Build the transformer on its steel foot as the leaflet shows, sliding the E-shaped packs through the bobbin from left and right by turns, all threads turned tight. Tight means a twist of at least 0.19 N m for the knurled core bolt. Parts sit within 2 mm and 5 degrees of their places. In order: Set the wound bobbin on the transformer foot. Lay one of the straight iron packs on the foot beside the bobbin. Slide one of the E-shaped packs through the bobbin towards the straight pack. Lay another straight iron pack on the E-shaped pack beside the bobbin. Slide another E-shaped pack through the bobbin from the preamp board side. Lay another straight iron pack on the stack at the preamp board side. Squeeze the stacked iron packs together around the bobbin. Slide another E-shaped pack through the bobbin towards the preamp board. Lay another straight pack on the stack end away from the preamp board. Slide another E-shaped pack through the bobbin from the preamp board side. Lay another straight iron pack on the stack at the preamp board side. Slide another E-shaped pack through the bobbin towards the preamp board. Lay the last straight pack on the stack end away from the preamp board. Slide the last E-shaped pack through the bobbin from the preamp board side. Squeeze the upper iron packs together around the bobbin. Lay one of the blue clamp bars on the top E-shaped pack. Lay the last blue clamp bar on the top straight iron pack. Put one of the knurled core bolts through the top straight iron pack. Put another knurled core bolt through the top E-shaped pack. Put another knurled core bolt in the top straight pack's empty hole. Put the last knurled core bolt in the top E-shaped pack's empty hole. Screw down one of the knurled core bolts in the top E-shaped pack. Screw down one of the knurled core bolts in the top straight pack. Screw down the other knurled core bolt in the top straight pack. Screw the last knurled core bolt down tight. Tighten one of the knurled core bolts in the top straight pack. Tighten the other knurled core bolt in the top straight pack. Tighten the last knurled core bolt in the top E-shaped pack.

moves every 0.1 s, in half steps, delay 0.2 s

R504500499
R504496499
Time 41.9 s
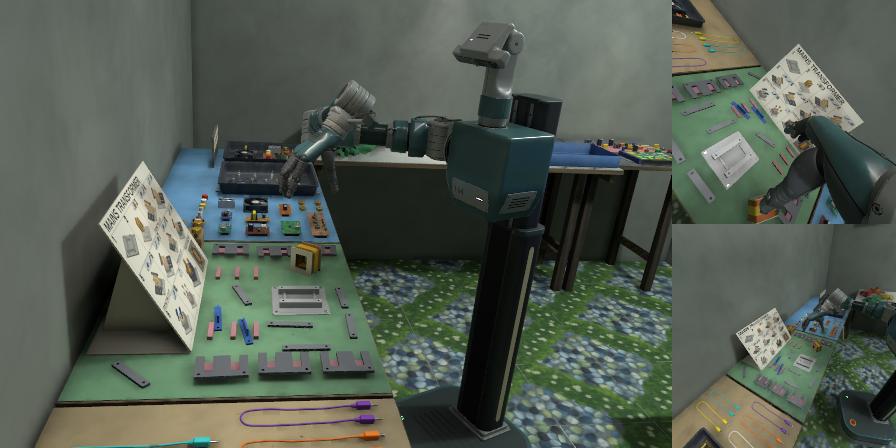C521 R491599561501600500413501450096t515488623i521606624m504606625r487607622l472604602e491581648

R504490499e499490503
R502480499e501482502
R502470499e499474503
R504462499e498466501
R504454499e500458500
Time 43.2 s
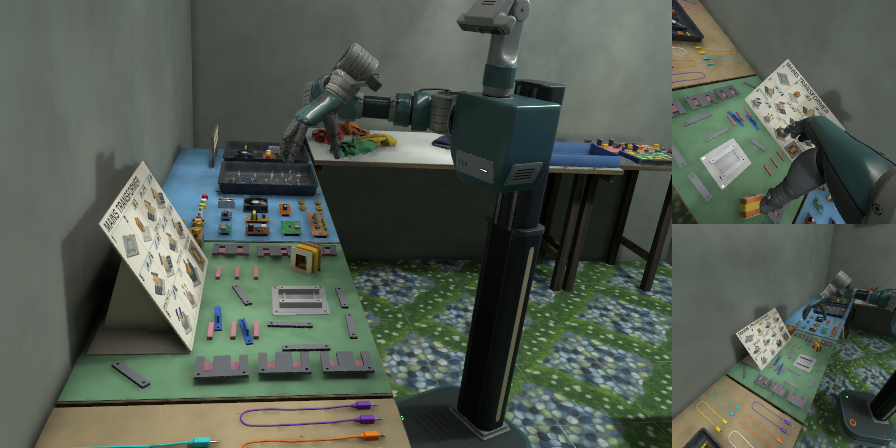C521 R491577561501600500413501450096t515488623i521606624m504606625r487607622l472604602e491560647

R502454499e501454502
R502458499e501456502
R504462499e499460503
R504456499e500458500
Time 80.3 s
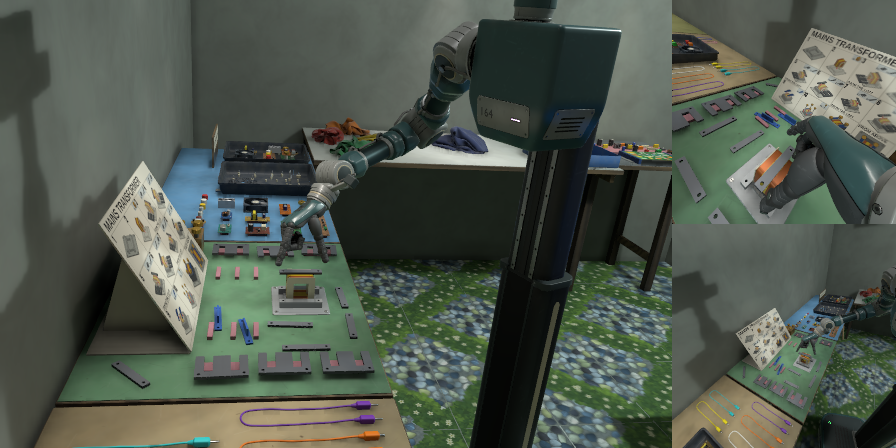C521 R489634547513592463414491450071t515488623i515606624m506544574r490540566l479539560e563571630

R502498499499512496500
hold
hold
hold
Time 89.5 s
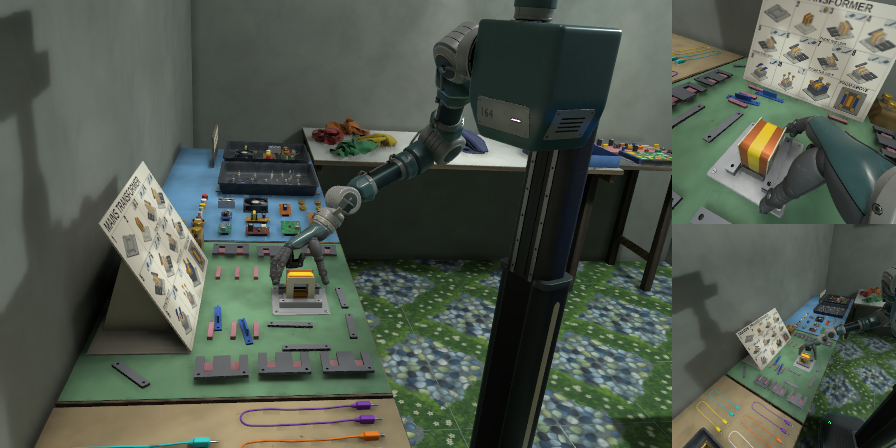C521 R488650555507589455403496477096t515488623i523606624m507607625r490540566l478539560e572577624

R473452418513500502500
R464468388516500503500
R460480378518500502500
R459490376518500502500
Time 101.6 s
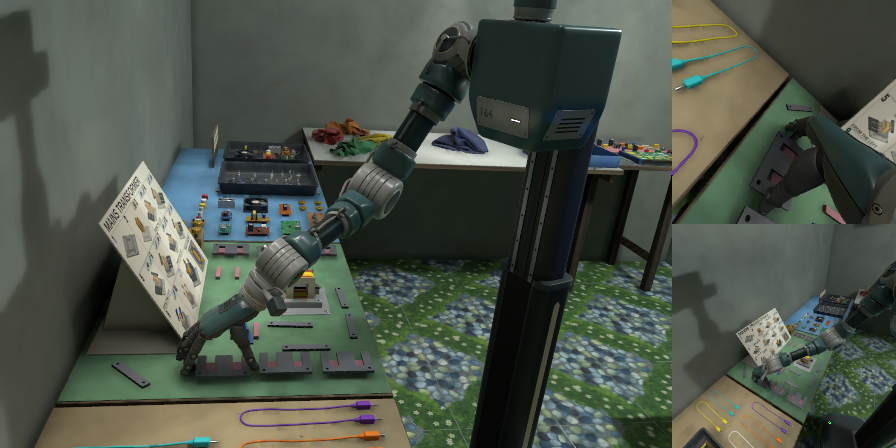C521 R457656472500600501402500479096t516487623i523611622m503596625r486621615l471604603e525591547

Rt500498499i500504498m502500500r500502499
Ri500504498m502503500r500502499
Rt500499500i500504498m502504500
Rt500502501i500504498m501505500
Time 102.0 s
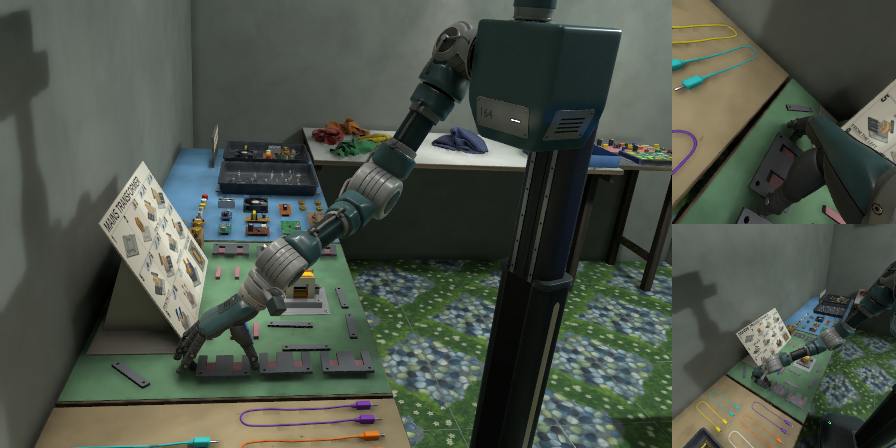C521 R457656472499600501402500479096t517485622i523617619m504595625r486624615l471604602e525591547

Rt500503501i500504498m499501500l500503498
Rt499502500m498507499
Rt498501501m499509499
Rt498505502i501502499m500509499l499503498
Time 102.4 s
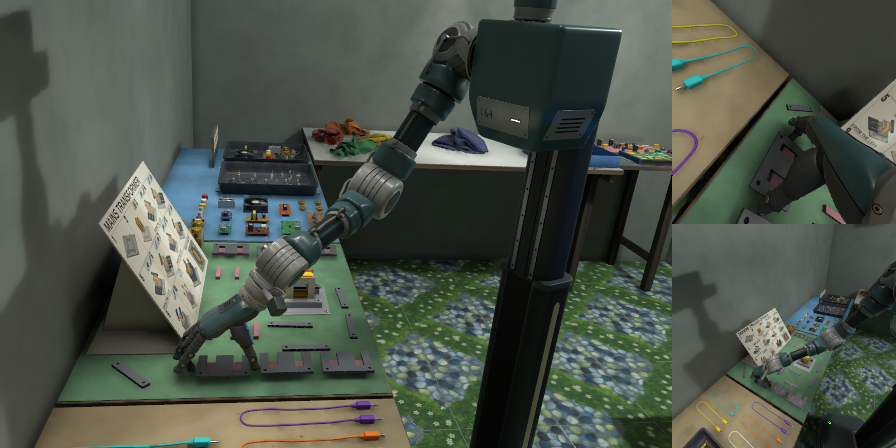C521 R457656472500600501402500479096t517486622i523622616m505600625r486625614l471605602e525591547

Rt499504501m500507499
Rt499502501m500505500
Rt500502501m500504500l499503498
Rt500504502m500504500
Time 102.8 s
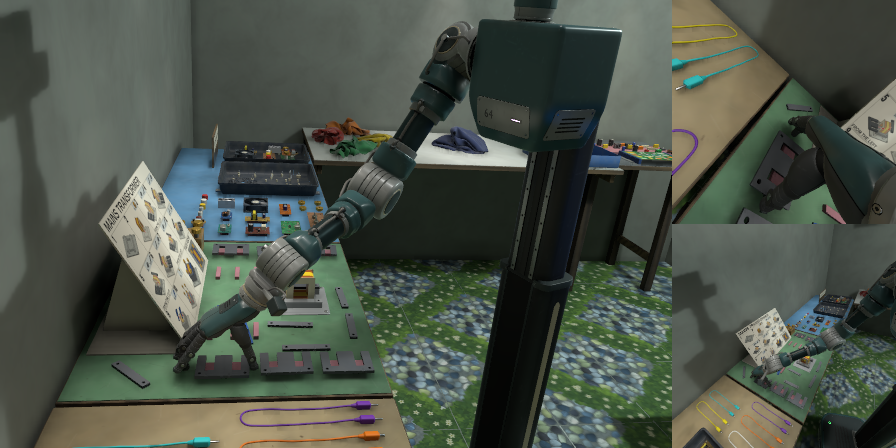C521 R457656472500600501402500479096t515489623i523623615m504611624r486625614l470607601e525591547

Rt500501500m500503499l499503498
Rt500498499
Rt501497499
Rt501499500
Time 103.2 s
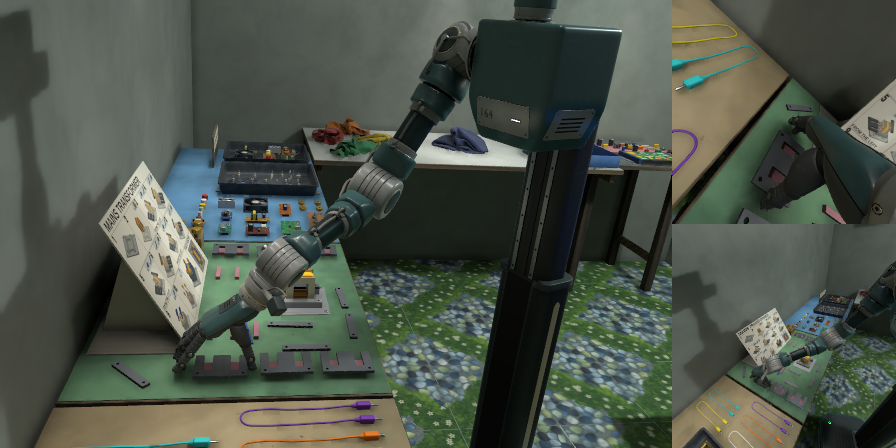C521 R457656472500600501402500479096t515491624i524624615m504616624r486625614l469609599e525591547

Rt500501501
Rt500501500
R504496499t500499500
R504482499
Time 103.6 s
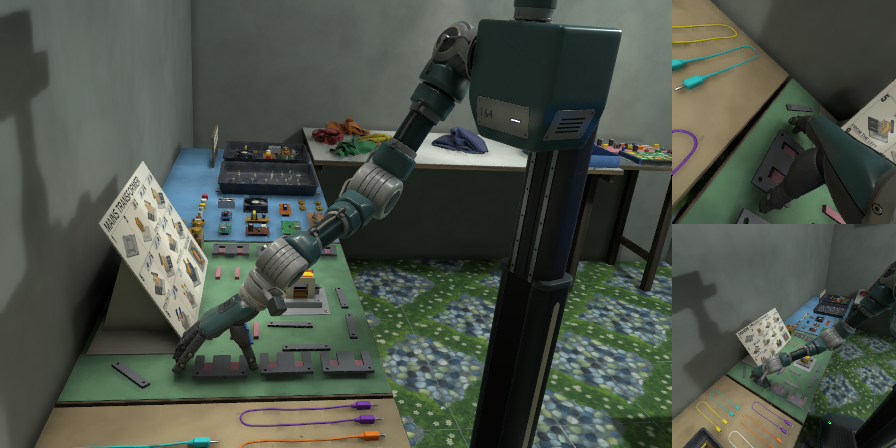C521 R457656472500600501402500479096t515489623i524624615m504616623r486625614l469610599e525591547

R503468501
R503464501
R502468499
R502480499
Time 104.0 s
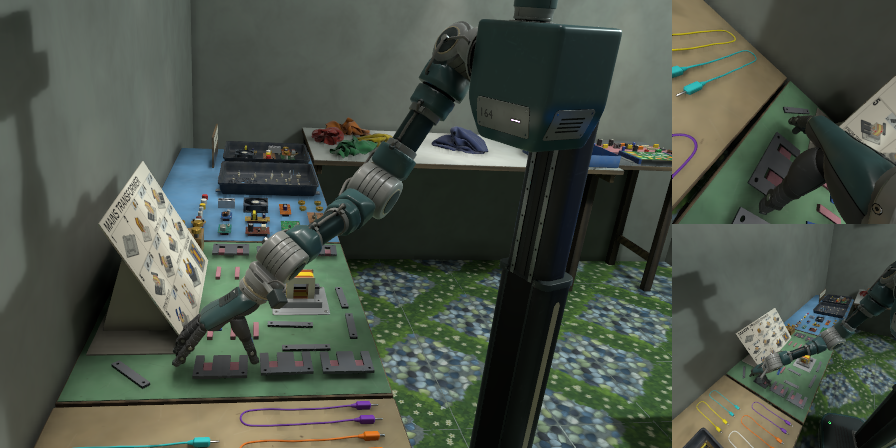C521 R457652472500600500402500479096t516487623i524624615m504616623r486625614l469610599e525591548

Re491496503
hold
hold
hold
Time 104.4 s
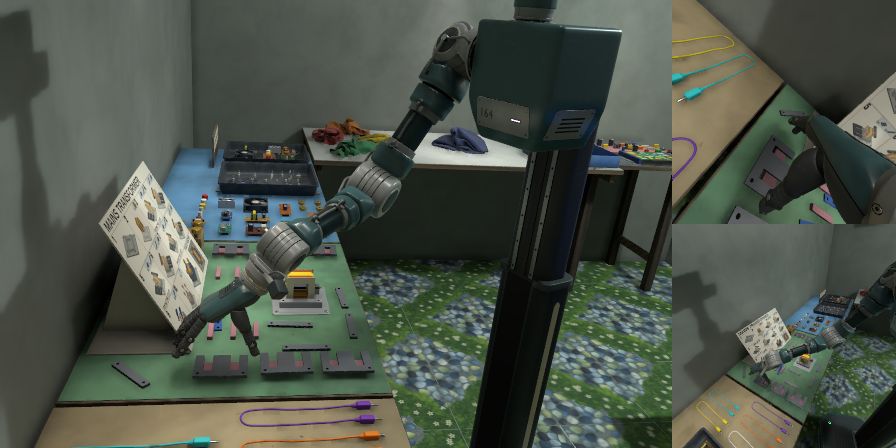C521 R457648472499600501402500479096t516487623i524624615m504616623r486625614l469610599e524591549

R504500505500502500500
R502500510498504501500
hold
hold
hold
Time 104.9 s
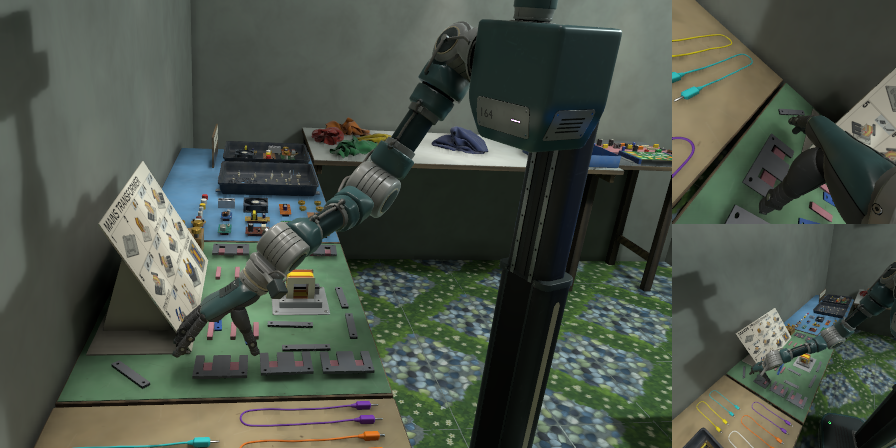C521 R457649473499600500402500481096t516487623i524624615m504616623r486625614l469610599e524591550

R504498499i498486507m500490502r502482508l503494504
Ri498487507
Ri498489505
Ri499493503
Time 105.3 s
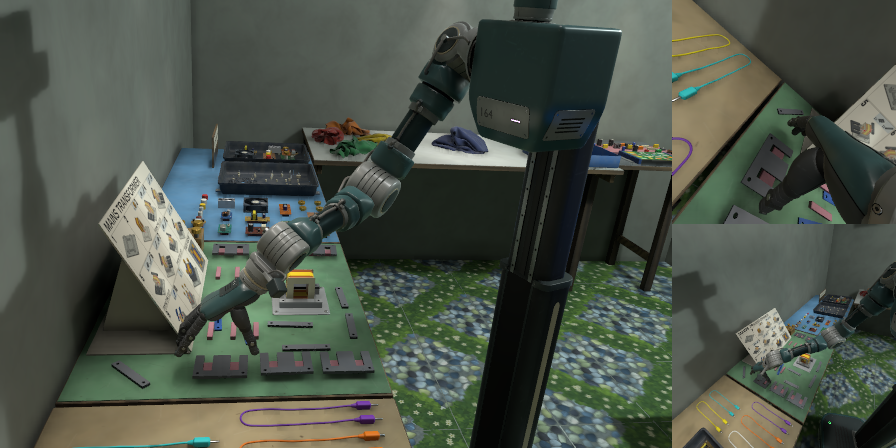C521 R457648474499600500402499481096t516487623i522616620m504610624r487615619l471607601e524591550

hold
hold
hold
hold
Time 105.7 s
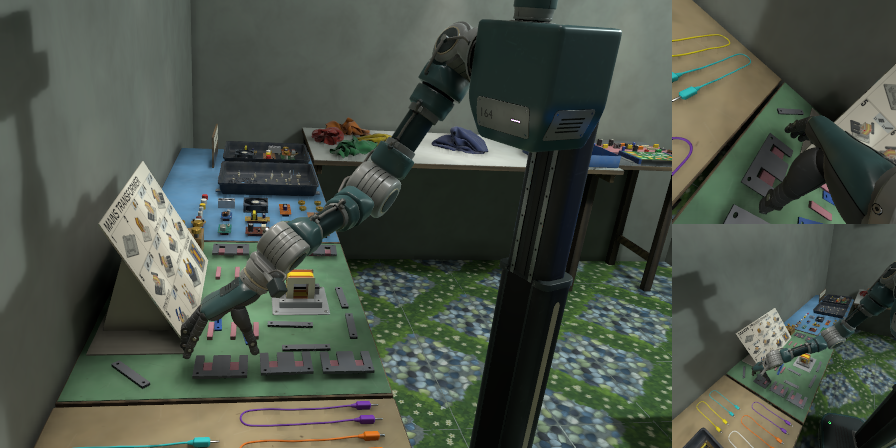C521 R457649474499600500402499481096t516488623i521607624m504606625r488607622l472604602e524591550

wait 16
R502502499t499503501i500497501m500497500r500497500l500498501
R503512497t499502501l500499501
R505522492
R505524492502502499500
R504522494
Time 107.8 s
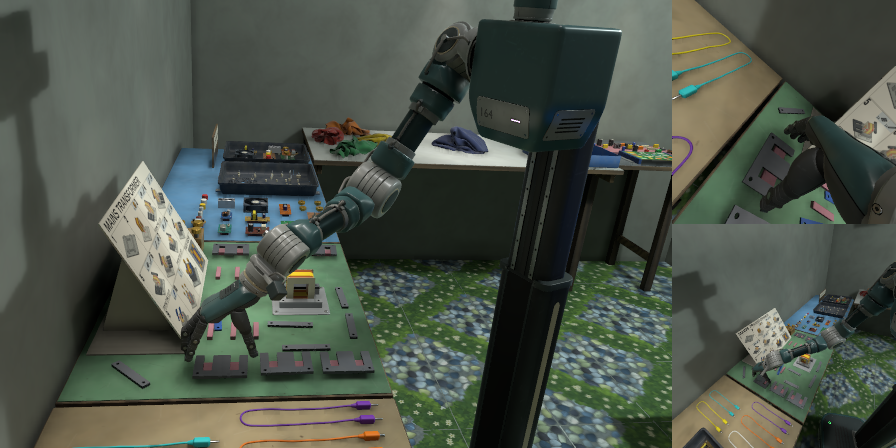C521 R457650473500600500402499481096t515490624i521604625m504604625r488604622l472603603e524591550

R501520497500500500500
R502516499
R503508501
hold
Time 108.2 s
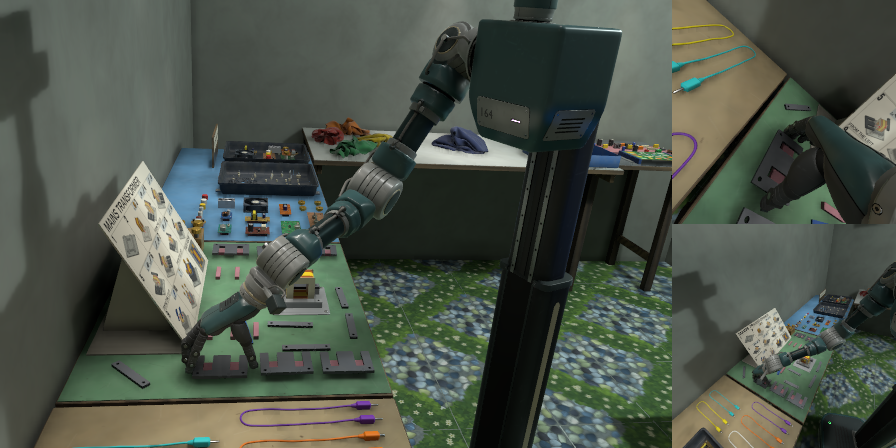C521 R457655472500600500402500482096t515490624i521604625m504604625r488604622l472602604e525591547

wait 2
Rt502506501i501505498m500494500r499509497l499503498
Rt502509501i502504498
Rt502510501i502504498m499494500r499509497
Rt503514501i501507497m499491500r499509496
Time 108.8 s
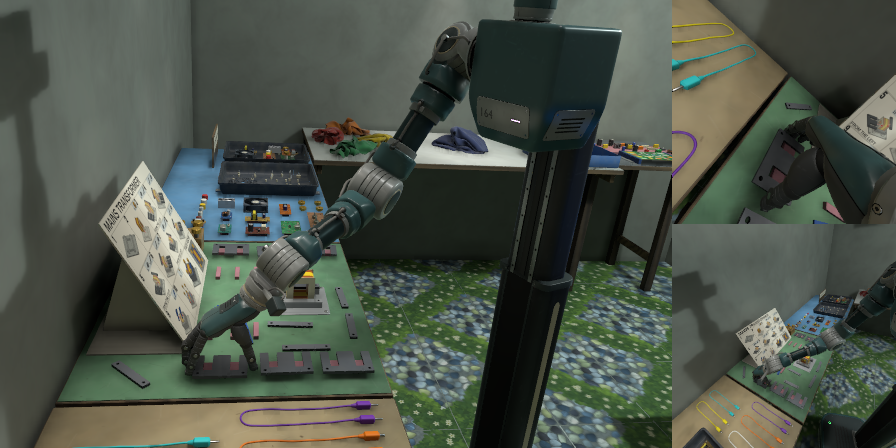C521 R457656472500600500402500482096t515491624i521605624m504602625r488607621l472602604e525591547

Rt503520501i500509496r499508496
Rt503523501i500508496r499507497
Rt501523500i500507496m501491500
Rt500523500i500507496m502490501r500503499
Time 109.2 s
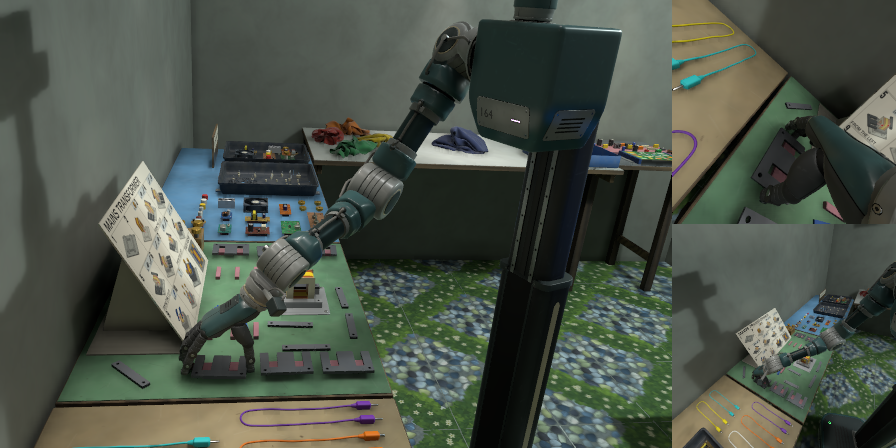C521 R457656473500600500402500482095t519498624i523614620m503603625r486619616l472602604e525591547

Rt499523499i500506496r500502499
hold
hold
hold
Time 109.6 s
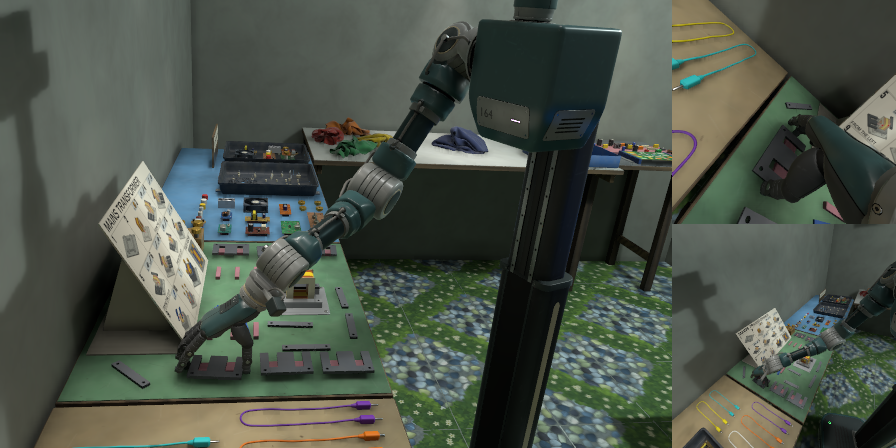C521 R457656473500600500402500482096t522505625i523623615m503608624r486624614l472602604e525591547

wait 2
R502496499
R500496500
R500496500
hold
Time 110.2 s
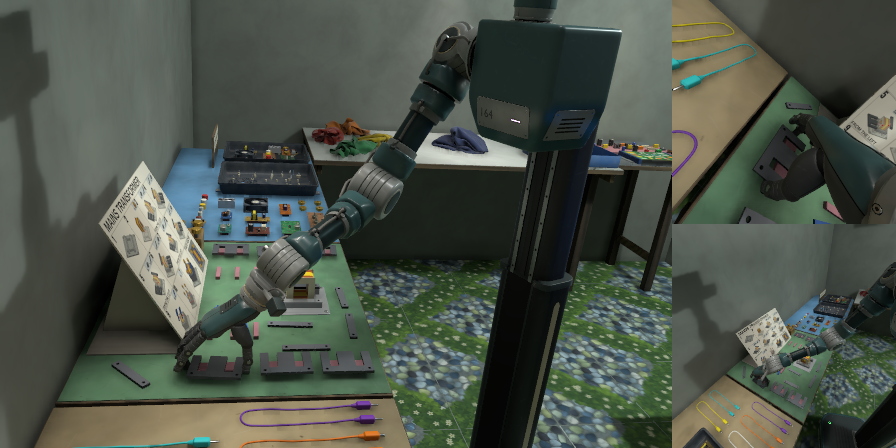C521 R457656472500600500402500482096t522505625i523624614m503609624r486625614l472602604e525591547

hold
R503478503
R508462510
R530468536500498500500
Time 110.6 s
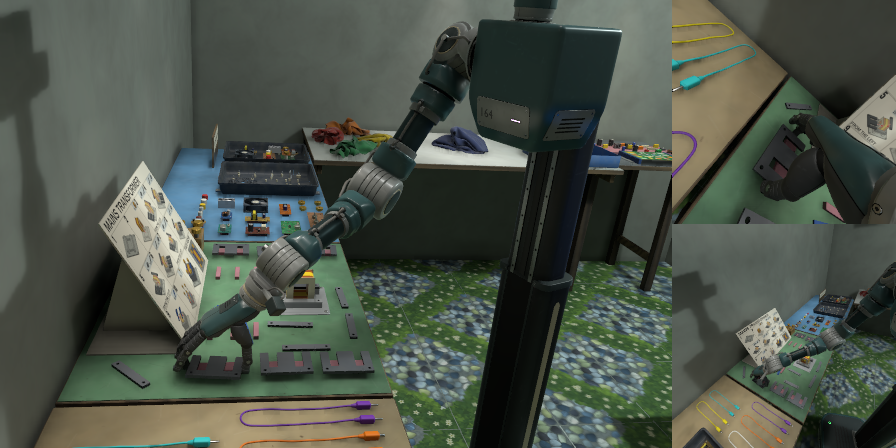C521 R457656473500600500402500482096t522506625i523624614m503609624r486625614l472602604e525591547

R552480566500496500500
R567488591500494500500e536524610
R573492601500494500500e539516620
R578496604500494500500e545506620
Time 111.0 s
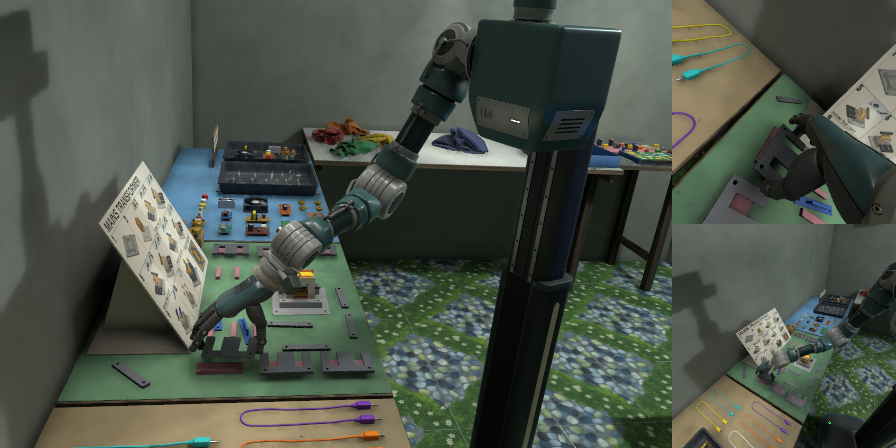C521 R464650483500600500402500480096t522506625i523624614m503610623r486625614l472602604e529595558

R578496604500494500500e547496619
R578496604502494499500e547484619
R575496602502494499500e546474615
R565498598e541464606
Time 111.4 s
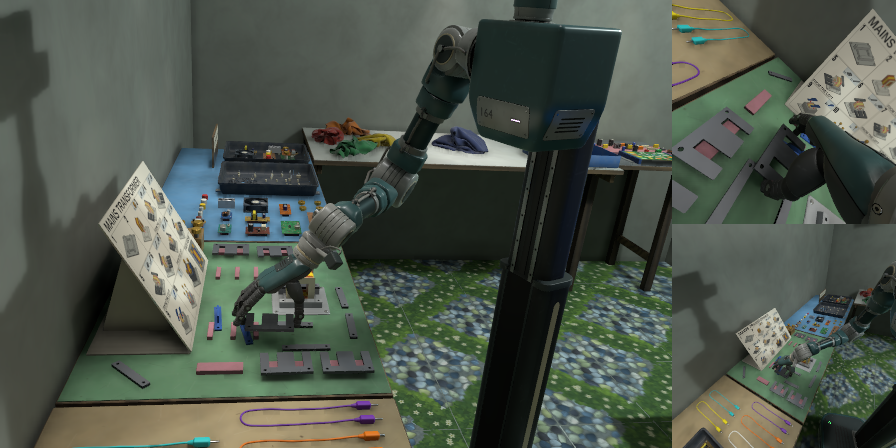C521 R481649505500600500403500476096t522506625i523624614m503610623r486625614l472602603e539596584

R554502589500496500500
R530508566
R509512543
R499508520
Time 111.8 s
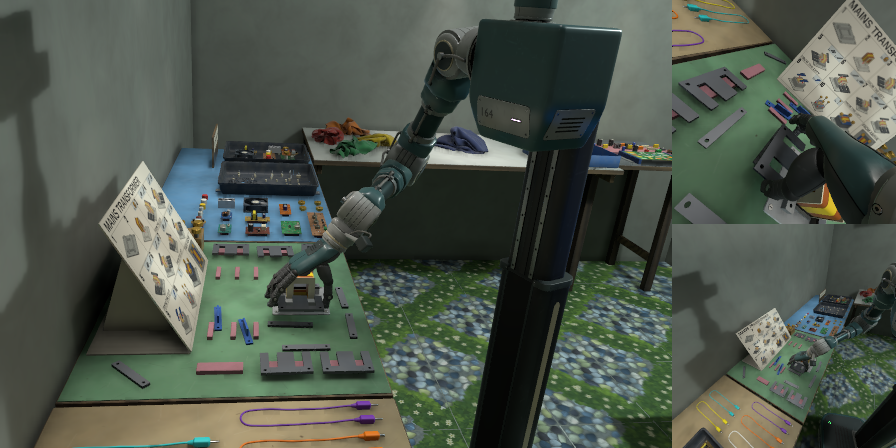C521 R494649526500600500404500472096t522506625i523624614m503610624r486625614l472602603e548589607

R498502507
R502500499
hold
hold
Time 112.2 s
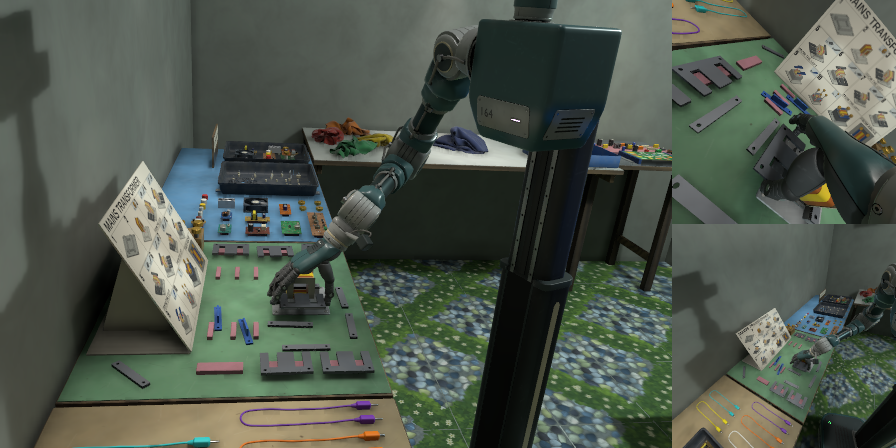C521 R493650530500600500404500472096t522506625i523624614m503610623r486625614l472602603e549586612

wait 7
R502500499
hold
hold
hold
R503498501
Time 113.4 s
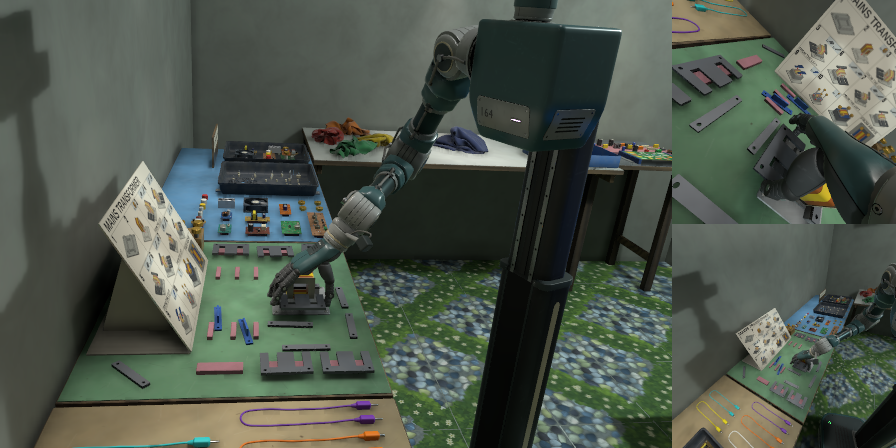C521 R493651530500600500404500472096t522506625i523624614m503610623r486625614l472603603e549586612

R501500504502500499500
R501502508504500499500
R501504508
R501502508503498501500
R501500508
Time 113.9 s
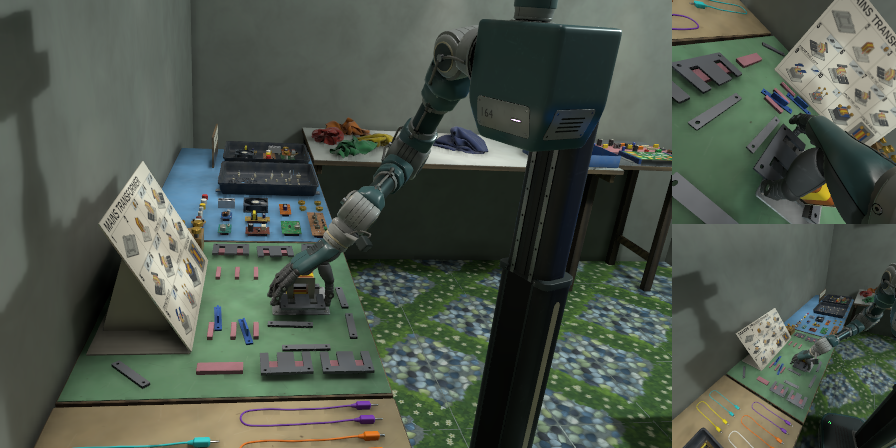C521 R493651531501600501404501472096t522506625i523624614m503610623r486625614l472603603e549586612

R503498509502500499500i500499501l498503498
R502498510
R502498510l497502499
R502498510i500501500l497503499
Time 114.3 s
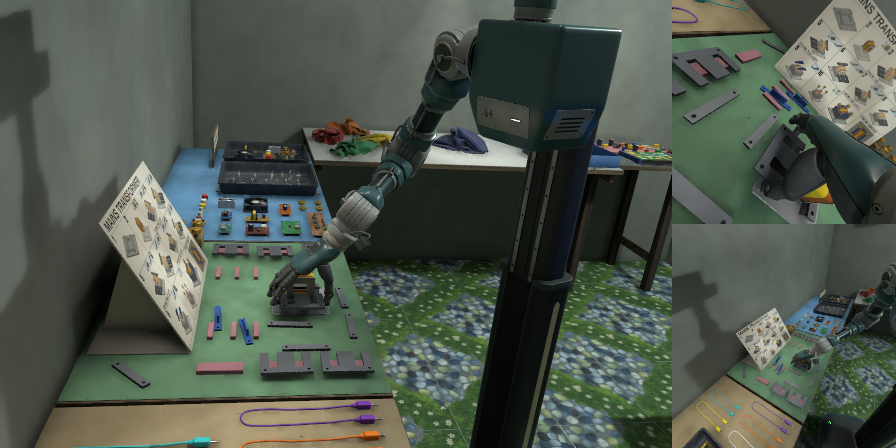C521 R493652533501600503404502472096t522506625i523624614m503610623r486625614l472604602e549585613

R502498510l499503498
R502498510l500503498
R500498511
R500498511
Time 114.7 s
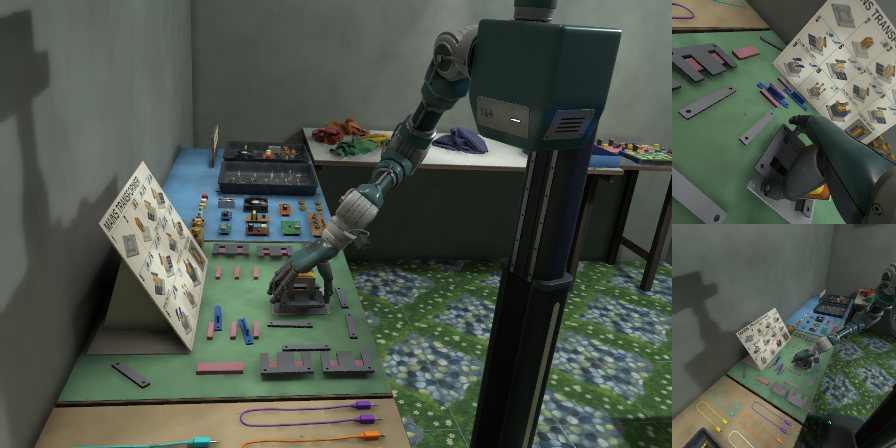C521 R493652535501600503404502472096t522507625i523625614m503611623r486625614l469606602e549584615

R500498511
R500496511
R500496511
R502498510
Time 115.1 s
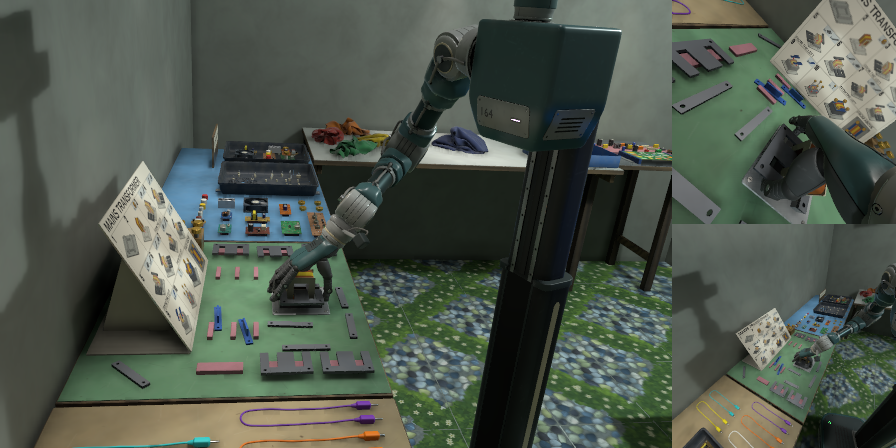C521 R493652538501600503404502472096t522507625i523625615m503611623r486625614l469608600e549582617

R502500510
R502500510
R500500511
R500502511
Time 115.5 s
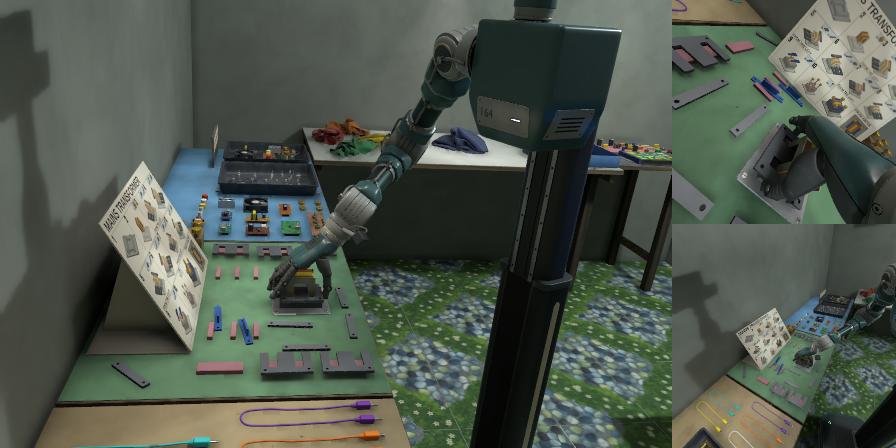C521 R492652540501600503404502472096t522507625i523625615m503611623r486625614l469608600e549581619

R500502511
R501502508
R501502508
R501500508
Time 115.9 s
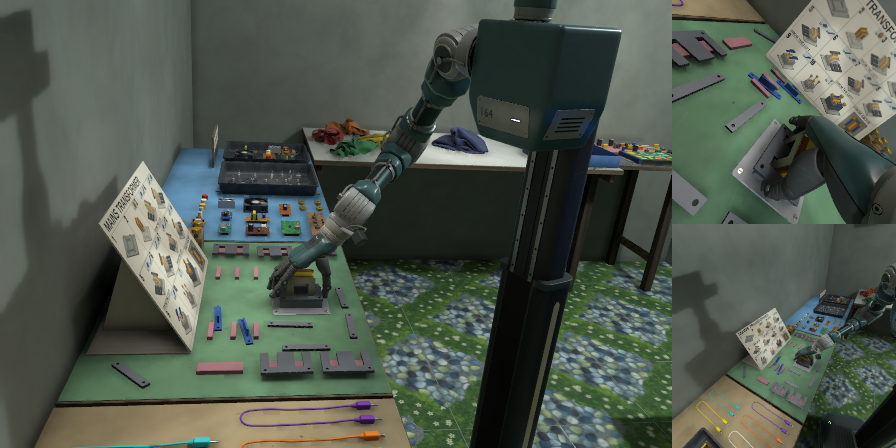C521 R492653543501600503404502472096t522507625i523625615m503611623r486625614l469608600e549580620

R502498506
hold
hold
R502498499i500503498l500502498
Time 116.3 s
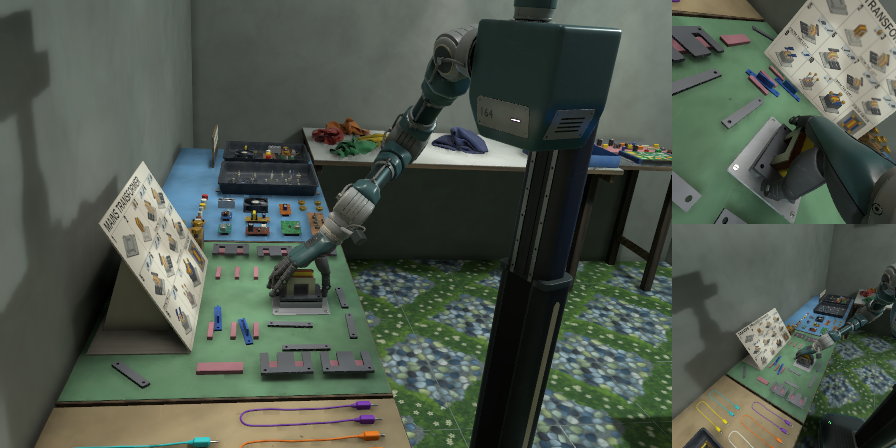C521 R491653544501600503404502472096t522507625i523625615m503611623r486625614l469608600e549579621

hold
Ri500503498
Ri500502498
Ri500501500
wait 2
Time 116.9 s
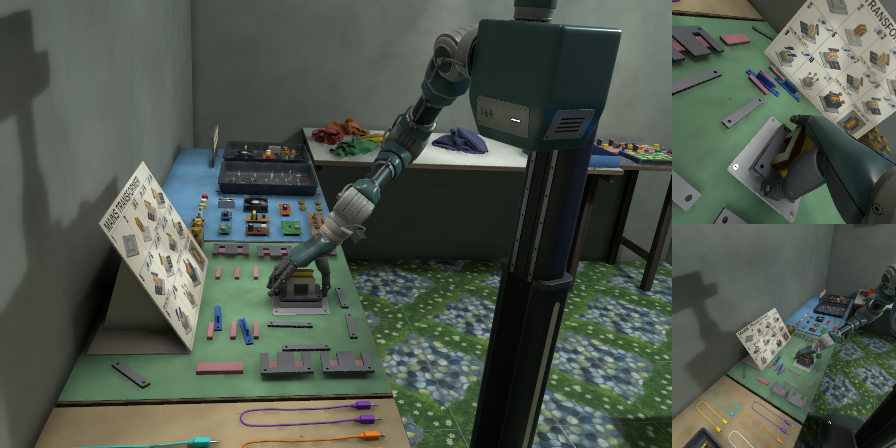C521 R492653544501600503404502472096t522507625i523628612m503611623r486625614l470607600e549579621

R504498499
R504500501
R504502501
hold
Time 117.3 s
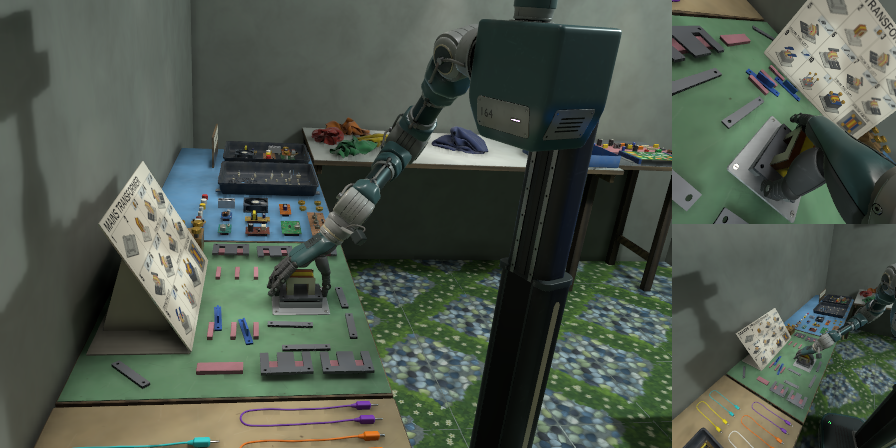C521 R492653544501600503404502472096t522507625i523628612m503611623r486625614l470607600e549579621

hold
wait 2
Rt494498501i500496502m500507498
Rt494503502m500509497
Rm500509497
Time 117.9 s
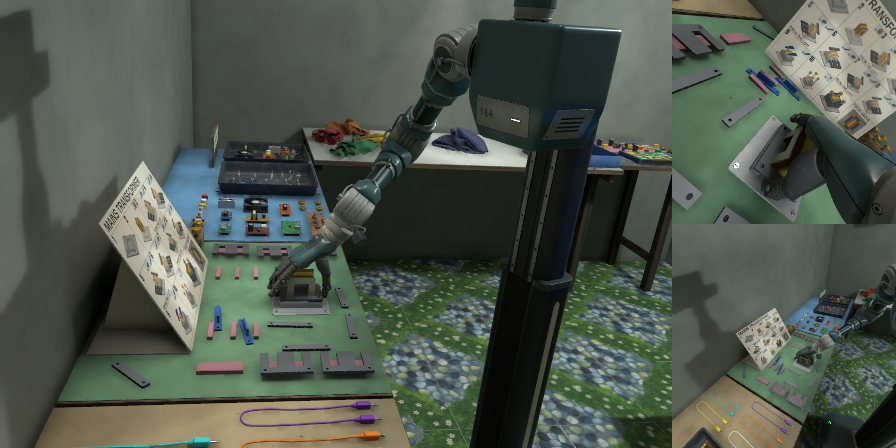C521 R492654545501600503404502472096t522507625i523628612m503611623r486625614l470607600e549579621

R502500499t497503501i500498501m500505499
Rt497495500i500498502m500498501
Rt496487498m500496502l500503498
R499500498t497484497i500500501
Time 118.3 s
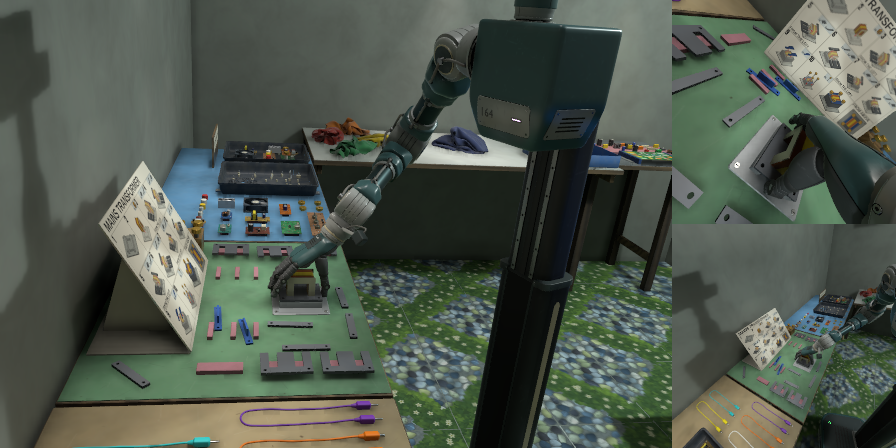C521 R492654545501600503404502472096t516507627i523623614m503621621r486625614l470608600e549579621

Rt498491498i500502499m500498501
Rt499499500i500503498l499501499
Ri500503497
Rt500503501
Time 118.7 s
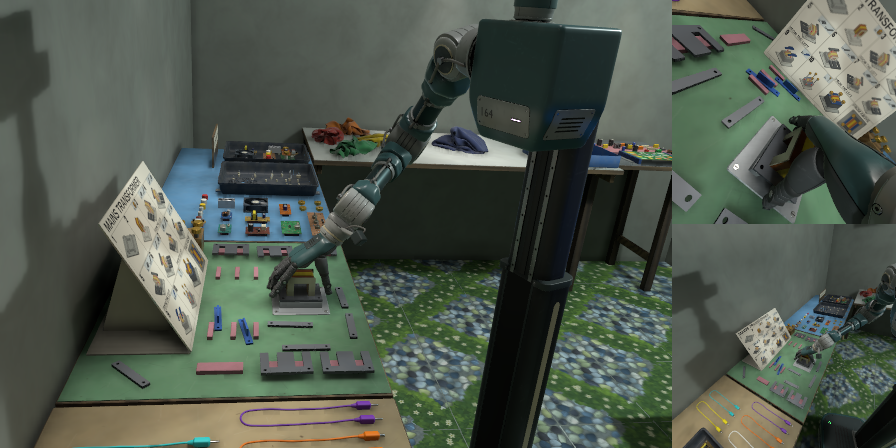C521 R491654544501600503404502472096t512492624i523625614m503617622r486625614l470610598e549579621

hold
Ri499504497
R504498501
R504482499e493490509
R503462497i500503497e488484513
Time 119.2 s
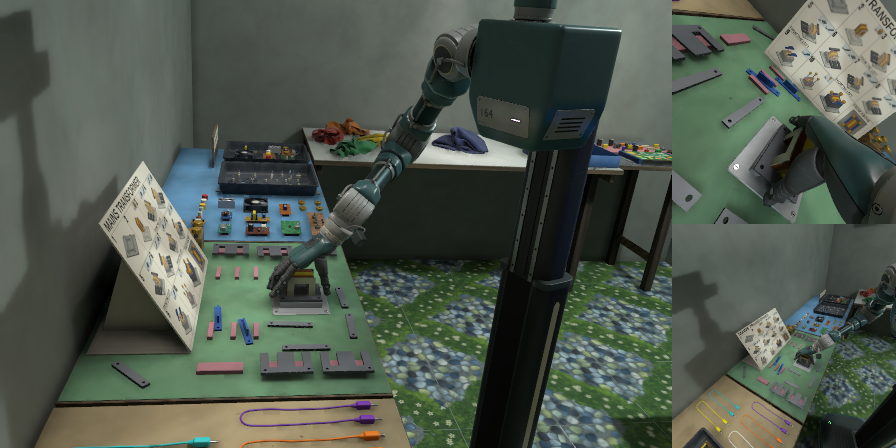C521 R492654544501600503404502472096t512496625i523626613m503616623r486625614l470608600e549579621

R502442489t500499499e484482514
R504430482t499496499i501500500m500500501e483484511
R504436482t498494498i501500500m501500501e483488506
R503454486i501499501e489492504
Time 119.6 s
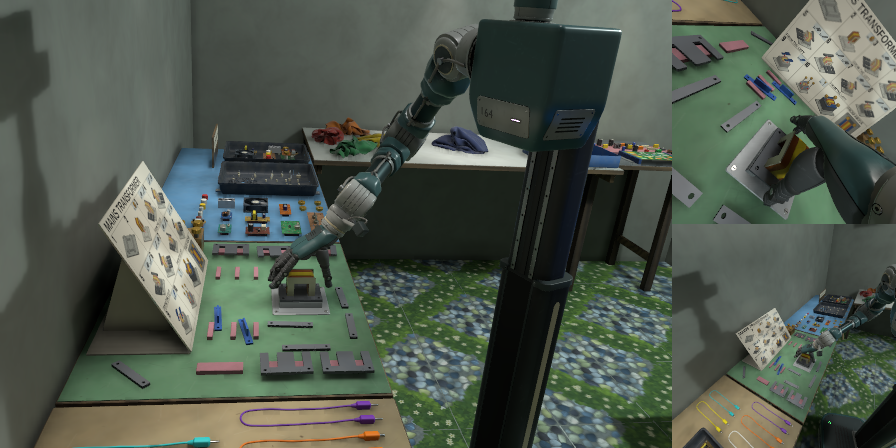C521 R492647544501600503404502472096t512496625i523628612m503616623r486625614l470608600e547576623

R502476493t499496499e492494503
Ri500499500
Ri500499501
Ri500499501
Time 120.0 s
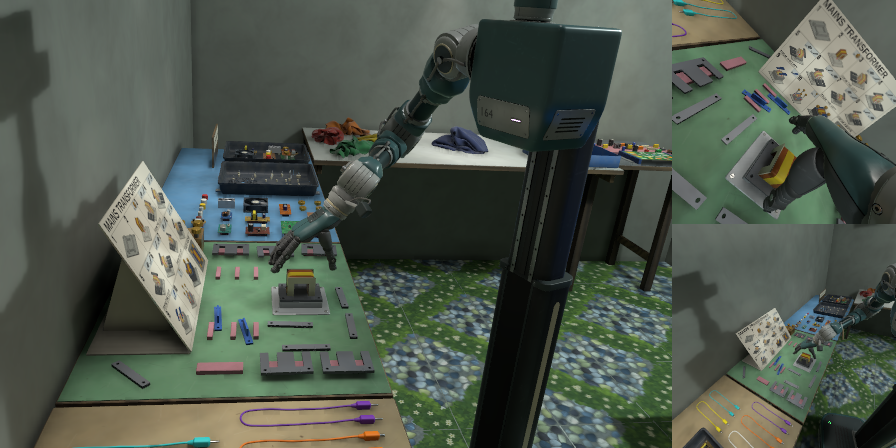C521 R492636541501600503404502472096t511490623i524626614m504616624r486625614l470608600e545575624

hold
Ri498497502m500493502r500498501
Rt502499500i496491505m500465499r500480506l500494503
Rt503499500i493486507m501439480r502434496l504463508
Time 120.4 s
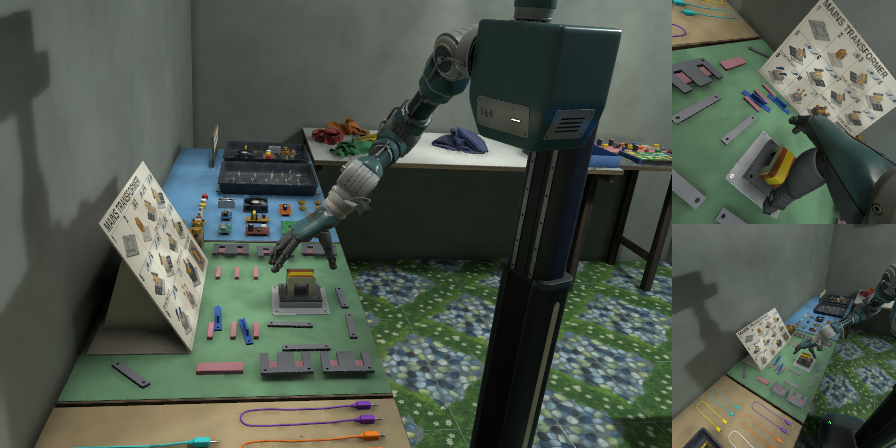C521 R492636541501600503404502472096t510489623i524624615m504616624r486625614l470608600e545575624

Rt504499500i494485506m502441454r504421465l509437488
Ri496490504m501467458r504447450l508444460
Rr502482462l502473454
Rm501498493l502495475
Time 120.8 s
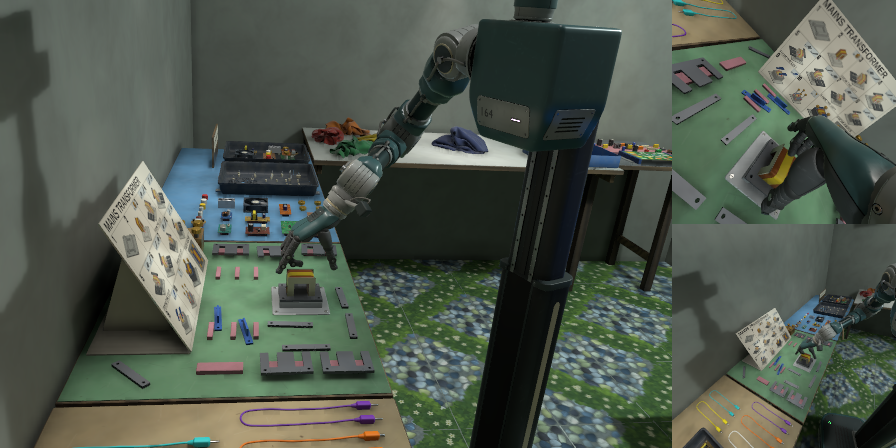C521 R492636541501600503404502472085t513488623i518613621m505564613r487575617l473582609e545575624

Rm500499495r500499493
R505502496498502501500t500507501i500497501r500500495l500500496
R521512486498504501500t500513502i500492502l500501497
R540526475500508500500t500514500i500489501
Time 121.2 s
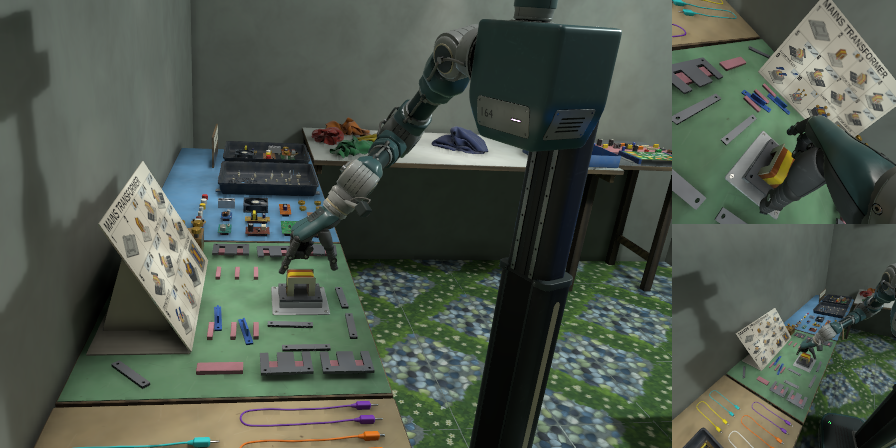C521 R492636541501600503404502472072t515488623i515606624m506544577r490540569l479538563e545575624

R563542462501512502500t500512495i500487499
R580556450499514503500t500511488i500488493
R585558446498516501500t501512484i500488486e570552447
R578554451498514501500t501510487i501489484
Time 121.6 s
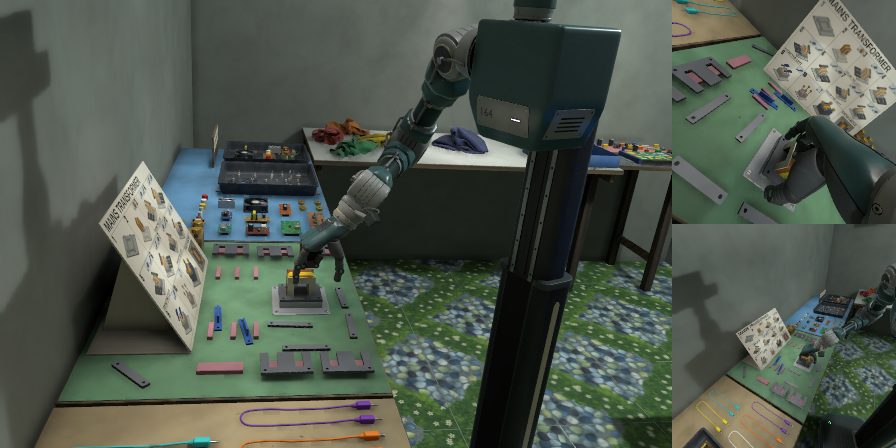C521 R500642536501600502403501477049t515504623i515593625m506543575r490540566l479539560e552582618

R559540464498510501500t501511493i501490490
R539526477498508501500t501510497i501490496
R519512489t500504499i500499499
Rt501509497i501494497m501500497r500501498l500500498
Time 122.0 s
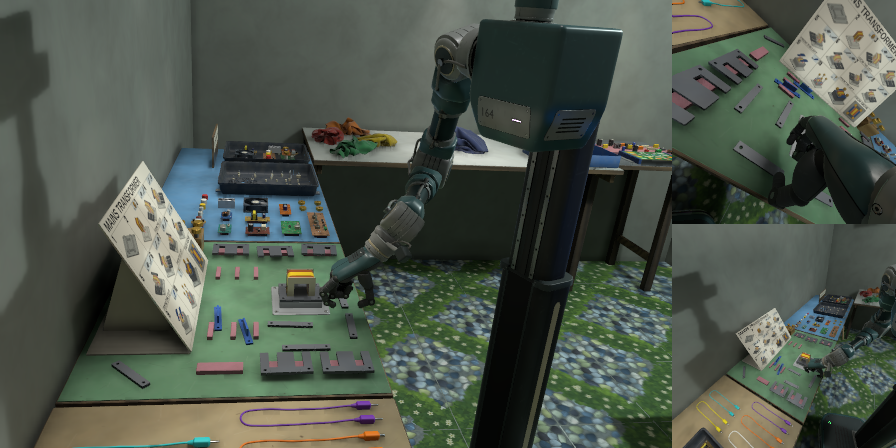C521 R516653526500600501401500487027t516518607i516576608m506543575r490540566l479539560e566591607

R499500498t500499500i500496500m501500500r500501500l501500500
R499500498t500499501r500500501
Rt500497501m500500501l500500501
Rt501508498i502492497m500500498r500500498l500500498
